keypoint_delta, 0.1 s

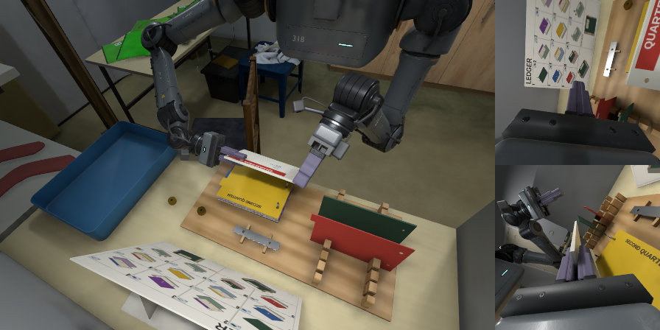R -58 542 469, 90 4 -44, -30 79 -54, 10. L 84 445 317, -54 65 -54, 30 74 60, 0. Base. Camera 704, -6 77 64, 100 7 0

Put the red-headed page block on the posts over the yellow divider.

R489513494495508491503496507 L500500500502503502499496497
